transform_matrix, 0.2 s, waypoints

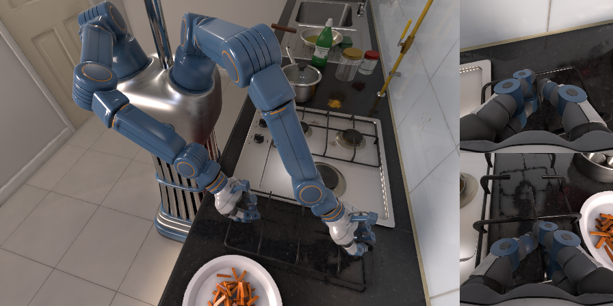R 416 434 72, 14 76 -63, 98 -18 0, 0, tips 0 -8 114, 18 4 117, -17 9 120. L 413 719 70, 14 75 -65, 98 -18 0, 0, tips 0 12 115, 15 -11 121, -18 -1 114. Camera 728 486 689, -62 -21 -76, -29 96 -3
right matrix: 0.113 0.984 0.136 0.416 0.624 -0.177 0.761 0.434 0.773 -0.001 -0.635 0.072; gripper: 0.000; thumb: 0.000 -0.008 0.114; index: 0.018 0.004 0.117; middle: -0.017 0.009 0.120
left matrix: 0.111 0.984 0.138 0.413 0.636 -0.178 0.751 0.719 0.763 0.004 -0.646 0.070; gripper: 0.000; thumb: 0.000 0.012 0.115; index: 0.015 -0.011 0.121; middle: -0.018 -0.001 0.114

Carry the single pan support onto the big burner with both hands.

right matrix: 0.114 0.984 0.140 0.383 0.627 -0.180 0.758 0.442 0.771 0.001 -0.637 0.095; thumb: 0.000 0.004 0.105; index: 0.013 -0.002 0.114; middle: -0.013 -0.005 0.112
left matrix: 0.115 0.983 0.143 0.379 0.636 -0.184 0.749 0.728 0.763 0.004 -0.647 0.096; thumb: 0.000 -0.001 0.106; index: 0.015 0.005 0.112; middle: -0.015 0.003 0.111
